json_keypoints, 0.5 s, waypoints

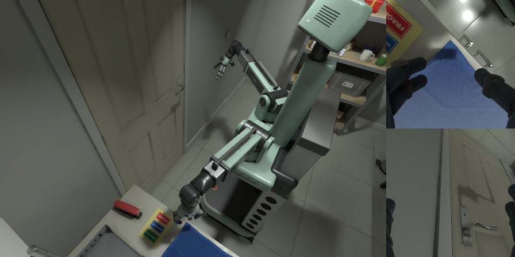R 544 -394 1096, 37 29 -88, -61 79 0, 126, tips 0 -76 146, 12 74 146, -12 74 147. L 140 617 1014, 0 0 -100, -74 -67 0, 55, tips 0 37 146, 12 -36 146, -12 -36 146. Camera -11 882 1945, 34 -58 -74, -84 -54 4
{"right": {"points": [499.0, -429.3, 1201.8, 588.6, -452.0, 1096.0, 498.9, -336.7, 1096.1], "thumb": [0.0, -75.6, 145.6], "index": [11.5, 74.0, 146.4], "middle": [-11.5, 74.0, 146.9]}, "left": {"points": [139.1, 616.6, 1134.1, 111.8, 591.5, 1013.9, 167.5, 642.2, 1014.3], "thumb": [0.0, 36.8, 145.7], "index": [11.5, -35.7, 146.4], "middle": [-11.5, -35.7, 146.4]}}

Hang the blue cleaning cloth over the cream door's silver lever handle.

{"right": {"points": [498.7, -429.1, 1201.6, 588.2, -451.9, 1095.7, 498.7, -336.4, 1096.0], "thumb": [0.0, -75.2, 145.3], "index": [11.5, 74.3, 146.3], "middle": [-11.5, 73.9, 146.9]}, "left": {"points": [120.8, 636.1, 1057.5, 93.5, 610.7, 937.3, 148.9, 662.2, 937.7], "thumb": [0.0, 37.1, 145.7], "index": [11.5, -36.0, 146.4], "middle": [-11.5, -36.0, 146.4]}}
